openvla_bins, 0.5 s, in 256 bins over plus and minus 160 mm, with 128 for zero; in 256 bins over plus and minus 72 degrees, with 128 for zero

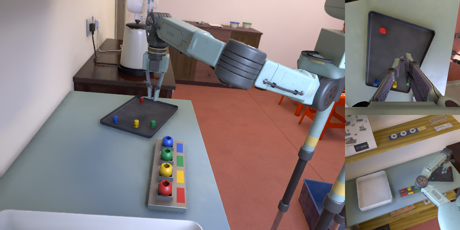R -70 -76 962, -11 89 44, 99 14 -4, 11. Camera 440, 11 -89 -44

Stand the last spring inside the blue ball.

152 173 39 128 128 128 20
